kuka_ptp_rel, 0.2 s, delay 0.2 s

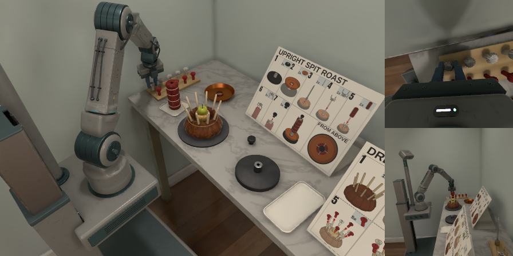R joints -21 30 15 104 1 38 -43, 493 310 46, 5 19 -98, 97 -24 0, 24. Torso joints 454. Base. Camera -141 -687 786, 49 56 -67, 71 -70 -7

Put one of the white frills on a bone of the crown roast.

PTP_REL {A1 1.51, A2 -5.50, A3 0.29, A4 1.14, A5 0.70, A6 3.16, A7 -0.12}
GRIP(20.1)
